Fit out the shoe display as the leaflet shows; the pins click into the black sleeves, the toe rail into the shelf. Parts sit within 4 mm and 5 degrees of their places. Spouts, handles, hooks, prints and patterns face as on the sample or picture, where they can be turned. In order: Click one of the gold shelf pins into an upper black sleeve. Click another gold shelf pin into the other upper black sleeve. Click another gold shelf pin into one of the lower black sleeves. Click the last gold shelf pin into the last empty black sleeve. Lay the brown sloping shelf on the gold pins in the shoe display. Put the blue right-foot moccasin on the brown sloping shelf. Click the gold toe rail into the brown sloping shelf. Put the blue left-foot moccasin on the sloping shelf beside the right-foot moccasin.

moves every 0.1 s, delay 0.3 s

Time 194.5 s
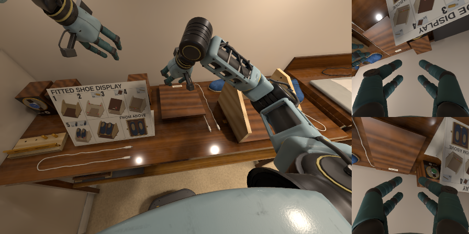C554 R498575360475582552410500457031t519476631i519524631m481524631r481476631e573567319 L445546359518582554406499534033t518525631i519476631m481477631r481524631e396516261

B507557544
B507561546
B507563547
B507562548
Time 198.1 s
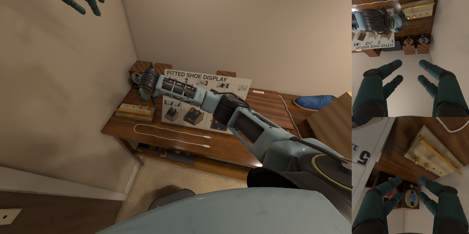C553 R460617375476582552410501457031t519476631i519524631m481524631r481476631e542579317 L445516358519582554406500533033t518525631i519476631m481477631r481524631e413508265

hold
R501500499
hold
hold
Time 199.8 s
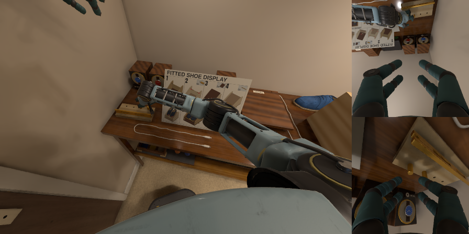C553 R456631379475582551410500456031t519476631i519524631m481524631r481476631e538582314 L445517358519582554406500533033t518525631i519476631m481477631r481524631e412508265

hold
R501500499
hold
hold
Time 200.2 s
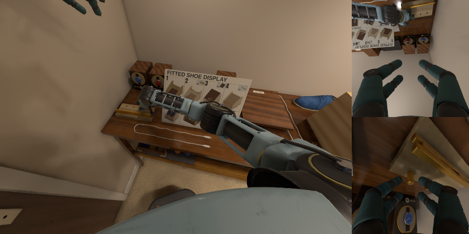C553 R456636380475582551410500456031t519476631i519524631m481524631r481476631e536583313 L445517359519582554406500533033t518525631i519476631m481477631r481524631e413508265

Rt499512500i500489501m500488500r500512500
hold
Rt500506499i500489500m500489500r500511500
Rt500504500r500505500
Rt500507498i500491497m500492497r500508497
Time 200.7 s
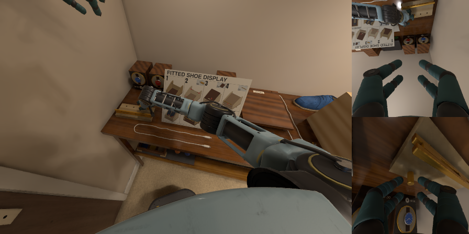C553 R456636380475582552410500456016t518485632i519517631m481517631r481483631e536583313 L445517359519582554406500533033t518525631i519476631m481477631r481524631e413508265

Rt500515494i500483492m500483492r500516492
Rt500518491i500476487m500478488r500522488
Rt500513494i500480490m500487493r500513493
Rt500510495i500483492m500492495r500509495
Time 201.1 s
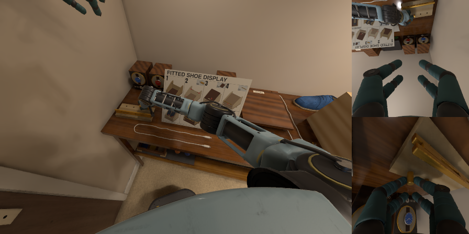C553 R456636380475582552410500456009t518488631i519513631m481507629r481493629e536583313 L445517359519582554406500533033t518525631i519476631m481477631r481524631e413508265

Rt500509496i500484493m500493496r500507496
Ri500485493
Rt500510496i500483492m500491496r500508496
Rt500512495i500482491m500490495r500510495
Ri500481490m500489494r500511494
R501495499t500521489i500469481m500477485r500522486 L501505499
R501487499t500530480i500457465m500465470r500535471 L501516501
R501478498500499501500t500532477i500455461m500464467r500536467 L501533505
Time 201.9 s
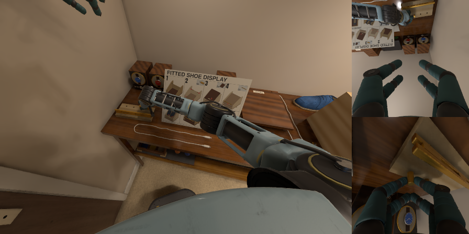C553 R456636380475582552410500456008t518489630i519513631m481506628r481494628e536583313 L445517359519582554406500533033t518525631i519476631m481477631r481524631e413508265

R501471496499498503500t500532478m500464467r500536467 L500550509
R505465489498495506500t500531479i500455460r500536467 L500565511
R510458481496492510500e538498510 L499575513e481524505
R519456473493489514500 L500580513e484526507
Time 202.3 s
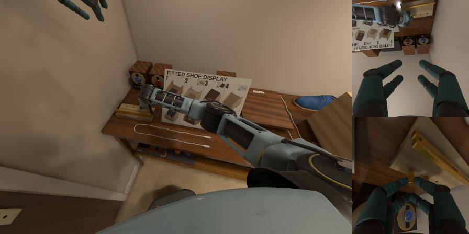C553 R456632380474582551410499456006t518490629i519513631m481505627r481495627e538582314 L445524360519582554406500533033t518525631i519476631m481477631r481524631e409511265

R529459469489487518500 L501581513e488527510
R537463468484489519500 L501582513500501500500e492529513
R542465471478494519500 L500582514e496530515
R541463475472504513500 L499583514e500532517
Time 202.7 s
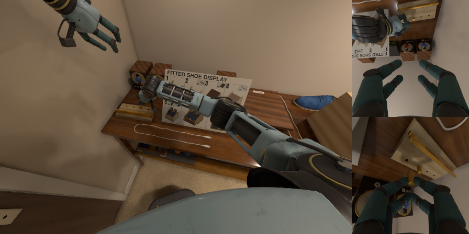C553 R459618373459580544416486448006t518490629i519513631m481505627r481495627e554582317 L445550365519582554405500533033t518525631i519476631m481477631r481524631e403519267

R537459478468516505500 L499583514e503534518
R531456479468524496500 L498583514e507537520
R525455480473527491500 L498583515e511539521
R520459482479524489500 L499580515
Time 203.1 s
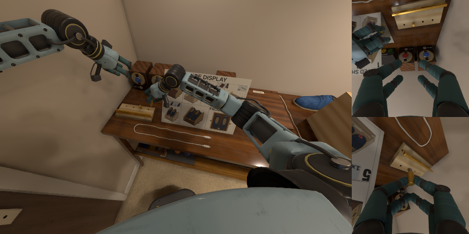C553 R472605363442579522423456453006t518490629i519513631m481505627r481495627e569582316 L444579370519582554406500534033t518525631i519476631m481477631r481524631e401530272

R515466484485519490500 L501576514
R511477489491513493500 L502565512
R506487493 L502551510
R503495497 L502533506
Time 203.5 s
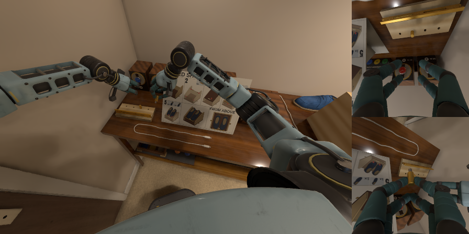C553 R481591357455588512411455492006t518490629i519513631m481505627r481495627e568575319 L444608376519582553406500534033t518525631i519476631m481477631r481524631e406544279

L501516503
hold
hold
hold
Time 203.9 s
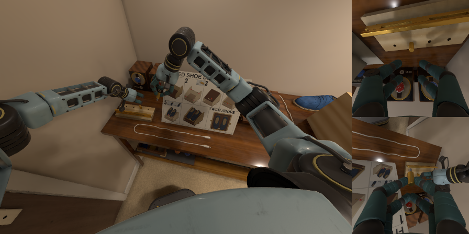C554 R483587355460591511409459502006t518490629i519513631m481505627r481495627e567573320 L445625379519582554406500534033t518525631i519476631m481477631r481524631e410553282

Rt500530480i500454459
hold
L499498499
hold
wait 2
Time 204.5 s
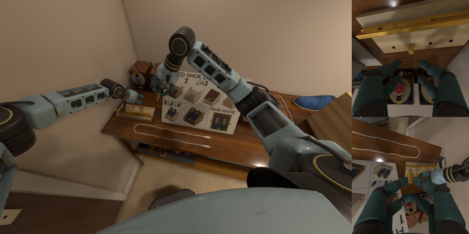C553 R483587355460591511409459502006t518490629i519513631m481505627r481495627e567573320 L445625380519582554406500534033t518525631i519476631m481477631r481524631e410553282

L500505500
L500512501
L500520503
L501524503
L502523503
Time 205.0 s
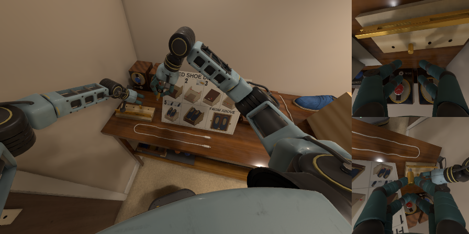C553 R483587355460591511409459502006t518490629i519513631m481505627r481495627e567573320 L444626380519582554406500533033t518525631i519476631m481477631r481524631e411554282

L502519502
hold
L500504499
hold
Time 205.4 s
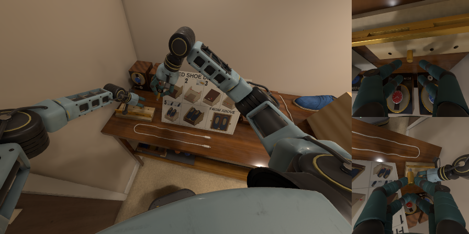C554 R483587355460591511409459502006t518490629i519513631m481505627r481495627e567573320 L445634382519582554406500534033t518525631i519476631m481477631r481524631e415560283

hold
hold
Lt500487500i500512500m500512500r500487500
hold
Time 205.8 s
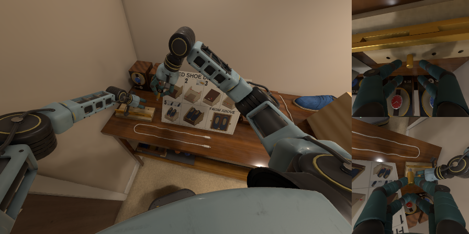C553 R483587355460591511409459502006t518490629i519513631m481505627r481495627e567573320 L445636382519582554406500533033t518525631i519476631m481477631r481524631e415561284

Lt500491500i500509500m500508500r500491500
Lt500490496i500515495m500515495r500485494
Lt500483492i500525488m500524488r500476487
Rt500530481i500454458 Lt500485492i500522489m500521489r500479489
Lt500486494i500521490m500514493r500486493
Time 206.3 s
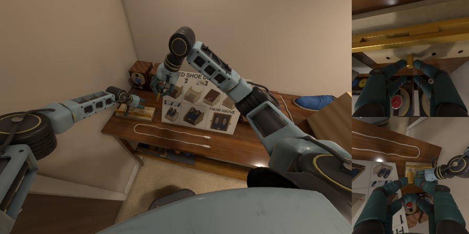C553 R483587355460591511409459502006t518490629i519513631m481505627r481495627e567573320 L445636382519582554406500533012t518513632i519485631m481487631r481513631e415561284

Lt500487494
Li500522489m500514492r500485492
hold
hold
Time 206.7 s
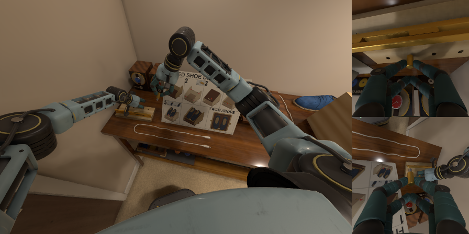C553 R483587355460591511409459502006t518490630i519512631m481505627r481495627e567573320 L445636382519582554406500533008t518511630i519487631m481494628r481505628e415561284

L500490499t500478488i500533479m500526483r500475483
L500481499500500499500t500469479i500545462m500537467r500463467
L501470499499499498500t500468478i500545460m500538466r500463466
R500499498 L501462498496498496500i500545460r500463466
L503448497492496493500t500469479
L504436496488494490500
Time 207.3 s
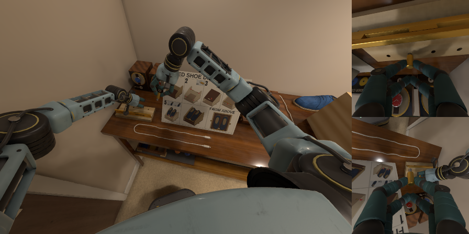C554 R483587355460591511409459502006t518490630i519512631m481505627r481495627e567573320 L445633382520582554406500533007t518510630i519487631m481495628r481504628e414558283

L506428493485491486500
L505426490482488483500
L504427485481484481500
L502428480481481481500
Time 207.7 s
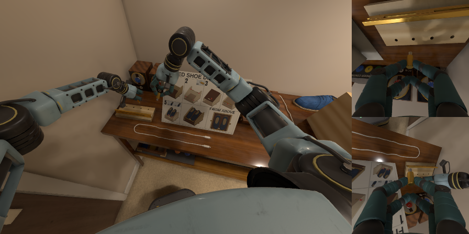C553 R483587355460591511409459502006t518490630i519512631m481505627r481495627e567573320 L446615382524585547405512527006t518510629i519488630m481495628r481504628e413550283

L500430475484478481500
L499431470487476482500
L497430467491476484500e474465473
L496429465495477486500
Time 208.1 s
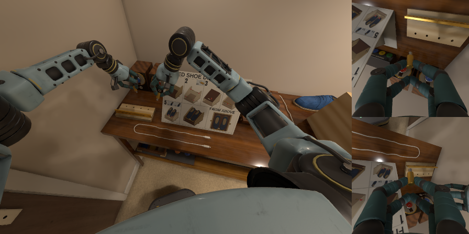C554 R483587355460591510409459502006t518490630i519512631m481505627r481495627e567573320 L447590377535587534407536504006t518510629i519488630m481495628r481504628e411540281

L495431467498481489500
L496435471500485491500
L498447479500490494500
L499460485500493496500t500470480i500546459
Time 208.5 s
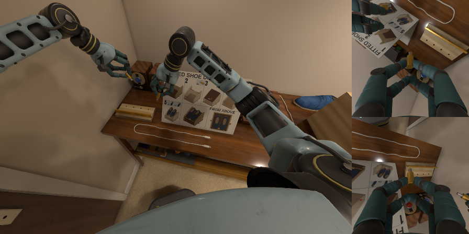C553 R483587355460591510409459502006t518490630i519512631m481505627r481495627e567573320 L446566366540584537418551475006t518510629i519488630m481495628r481504628e402527271

Ri500454457 L500477492
L501489496
hold
hold
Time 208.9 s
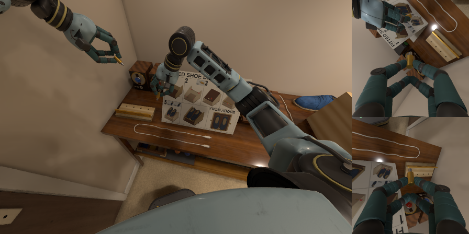C553 R483587355460591511409459502006t518490630i519512631m481505627r481495627e567573320 L445548360541581543425557465006t518510630i519488630m481495628r481504628e399522265

hold
hold
hold
L501500498
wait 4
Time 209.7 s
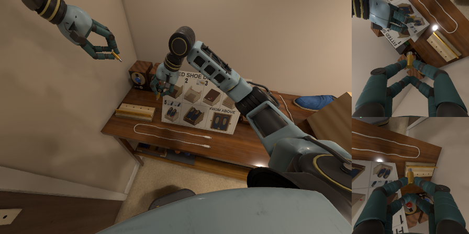C553 R483587355460591511409459502006t518490630i519512630m481505627r481495627e567573320 L446547359541581543426557465006t518510630i519488630m481495628r481504628e399521265

B499496497
B498490492
B496482486
L506499499500500500500 B494474481
B491467475
B489461470
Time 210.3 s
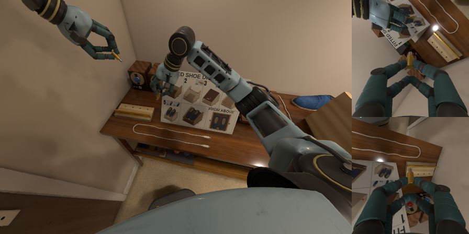C553 R484587355460591511409460502006t518490630i519512630m481505627r481495627e570573320 L446547359542580543426557465006t518510630i519488630m481495628r481504628e402521266

L502499498t500470481i500546458 B488455465
B487449461
B485444457
B483440454
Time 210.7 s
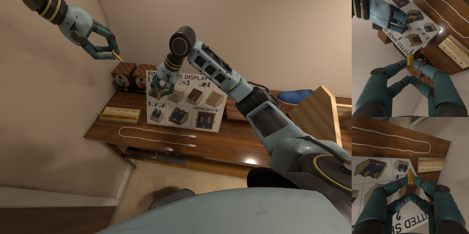C554 R484587355460591511409459502006t518490630i519512630m481505627r481495627e571573319 L446547359542580543426557465006t518510630i519488630m481495628r481504628e403521266

B482437452
B482435450
B481433448
B481432447
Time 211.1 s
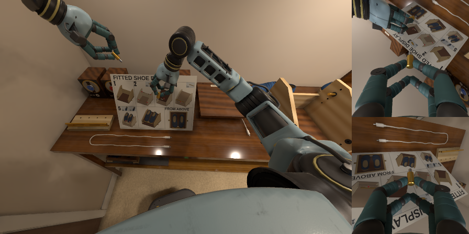C554 R484587354460591510409459502006t518490630i519512630m481505627r481495627e573573319 L446547359542580542426557464006t518510630i519488630m481495628r481504628e404521266

B480431447
Rt500530482i500454456 B481432447
B481434448
B482436451
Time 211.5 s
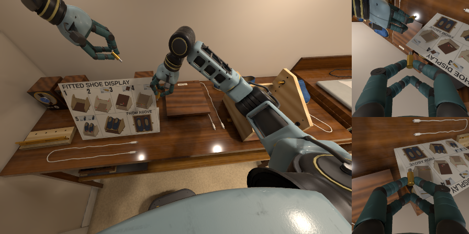C554 R483587354460591511409459502006t518490630i519512630m481505627r481495627e573573319 L446547359542580543426557464006t518510630i519488630m481495628r481504628e404521267

B483439453
B485443456
B486448459
B487453464
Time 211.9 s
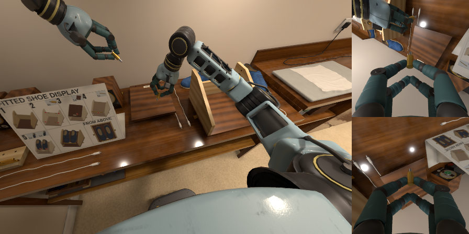C554 R483587354459591510409459502006t518489630i519512630m481505627r481495627e571573319 L445547359542580542426557464006t518510630i519488630m481495628r481504628e402521266

Li500546457 B489459469
B491465474
B493472478
B495479484
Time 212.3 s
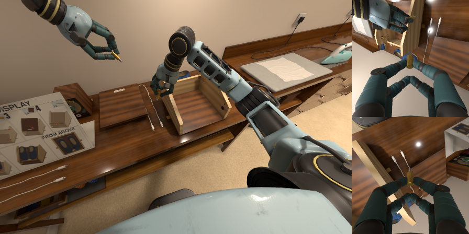C554 R483587355459591510409459502006t518489630i519512630m481505627r481495627e569573319 L445547359541581542426557464006t518510630i519488630m481495628r481504628e400521265

B497487490
B499494495
hold
hold
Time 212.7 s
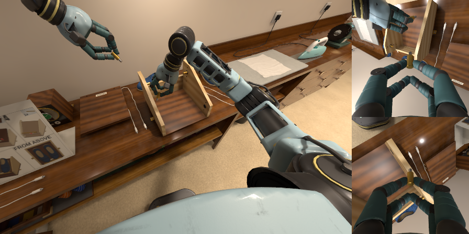C553 R483587355459591511409459502006t518489630i519512630m481505627r481495627e566573320 L445547359541580543426557464006t518510630i519488630m481495628r481504628e398522265

hold
hold
hold
hold
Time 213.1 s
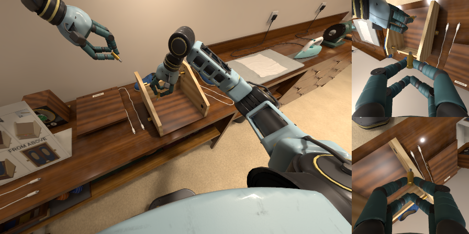C553 R483587355460591511409459502006t518489630i519512630m481505627r481495627e567573320 L445547359542580543426557464006t518510630i519488630m481495628r481504628e399522265

hold
hold
R504509497499502502500
R508519494497505505500
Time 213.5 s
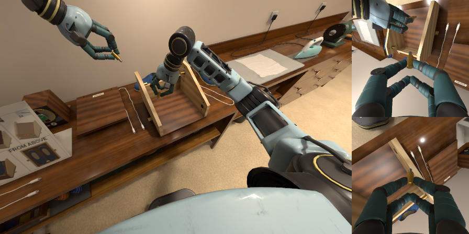C553 R483587355460591511409459502006t518489630i519512630m481505627r481495627e567573320 L445547359542580543426557465006t518510630i519488630m481495628r481504628e399522265

R516531490493509511500
R522537488488514516500 Lt500471482i500546456
R523541488481518520500
R521542490476520521500
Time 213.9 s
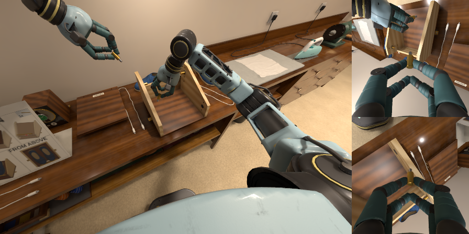C553 R485591354457590510410456506006t518489630i519512630m481505627r481495627e572577317 L446547359542580543426557465006t518510630i519488630m481495628r481504628e399522265

R517543493470520521500
R515544496466520520500
R513547498463518517500
R512551499463516514500
